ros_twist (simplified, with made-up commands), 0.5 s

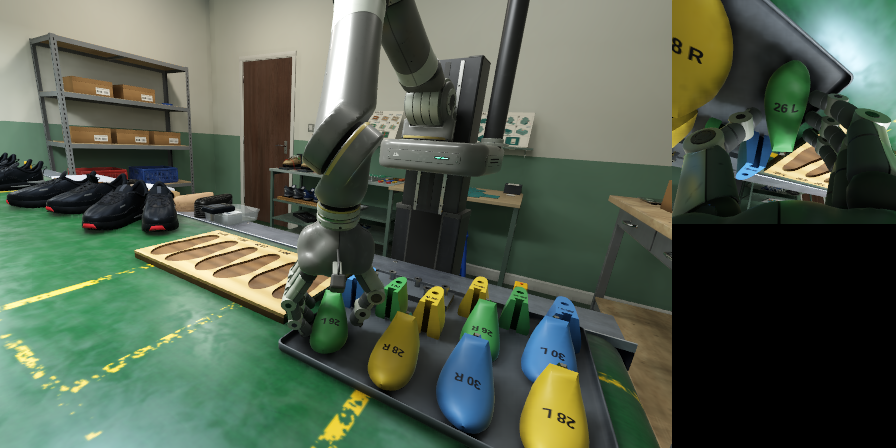R 584 86 39, -20 -14 -97, 58 -81 0, 60, tips 0 -43 176, 30 40 178, 0 40 178, -30 40 178. Base. Camera 966 358 317, -78 -57 -26, -60 80 7

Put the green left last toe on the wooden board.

twist: {linear: {x: 0.000, y: -0.001, z: -0.002}, angular: {x: 0.00, y: 0.00, z: 0.00}}
gripper: {position: 0.050}
thumb: {thumb_x: 0.000, thumb_y: 0.012, thumb_z: 0.000}
index: {index_x: 0.000, index_y: -0.011, index_z: 0.000}
middle: {middle_x: 0.000, middle_y: -0.011, middle_z: 0.000}
ring: {ring_x: 0.000, ring_y: -0.009, ring_z: -0.001}
cmd_vel: {linear: {x: 0.000, y: 0.000}, angular: {z: 0.000}}
